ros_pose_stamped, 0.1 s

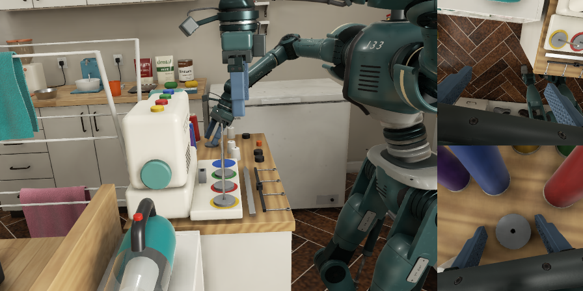R 496 -399 28, 48 11 -87, 21 -98 0, 73. L 501 306 328, 0 0 -100, -25 -97 0, 110. Base. Camera 619 960 480, -10 -94 -33, -99 13 -5
right_pose: {position: {x: 0.4956, y: -0.3988, z: 0.0284}, orientation: {x: -0.961, y: -0.103, z: -0.254, w: 0.029}}
right_gripper: {position: 0.0728}
left_pose: {position: {x: 0.5013, y: 0.3059, z: 0.3281}, orientation: {x: -0.992, y: 0.128, z: 0.001, w: 0.001}}
left_gripper: {position: 0.1100}
base: {forward: 0.0000, left: 0.0000, turn_left: 0.000}

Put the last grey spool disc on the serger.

right_pose: {position: {x: 0.4953, y: -0.3992, z: 0.0164}, orientation: {x: -0.960, y: -0.102, z: -0.258, w: 0.030}}
right_gripper: {position: 0.0478}
left_pose: {position: {x: 0.5016, y: 0.3060, z: 0.3279}, orientation: {x: -0.992, y: 0.128, z: 0.001, w: 0.001}}
base: {forward: -0.0001, left: -0.0001, turn_left: 0.000}
